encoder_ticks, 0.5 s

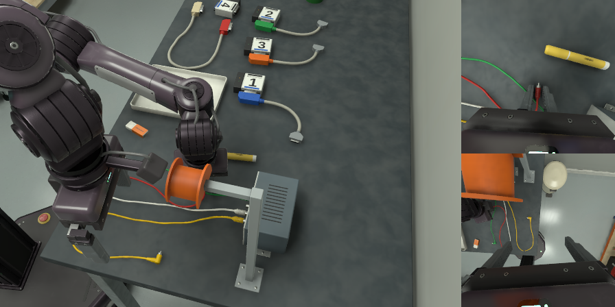R joints 132 29 -126 89 -77 35 143, 531 -194 288, 0 0 -100, 0 -100 0, 110. L joints 59 -10 -21 25 -62 -85 -2, 614 44 15, -2 15 -99, 99 13 0, 18. Torso joints 779. Camera 728 -430 787, -6 58 -81, 100 9 -1
3545,2378,612,3066,1169,2451,3673,110,2716,1935,1810,2336,1347,1086,2022,18,779

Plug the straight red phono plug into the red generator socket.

3545,2378,612,3065,1169,2451,3673,110,2740,1908,1792,2290,1417,1106,1977,18,779
